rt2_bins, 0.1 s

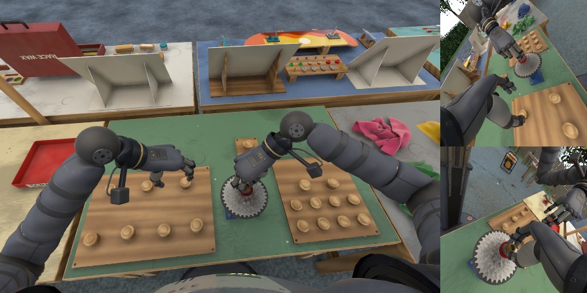R 353 -103 184, 0 4 -100, -36 93 4, 12, tips 15 35 124, 24 62 125, 6 61 125, -10 43 56, -22 42 50. L 367 99 223, 0 0 -100, -29 96 0, 60, tips 15 -9 124, 24 -84 125, 6 -84 125, -10 -41 66, -21 -39 60. Base. Head -5 55. Camera 122 -6 719, 57 -5 -82, -8 -100 0

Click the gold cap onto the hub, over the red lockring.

0 128 128 127 128 128 128 255 128 128 128 128 128 128 128 128 128 128 128 128 128 128 128 128 128 128 128 128 128 95 128 128 128 128 128 128 128 128 128 128 128 128 128 128 128 128 128 128 128 128
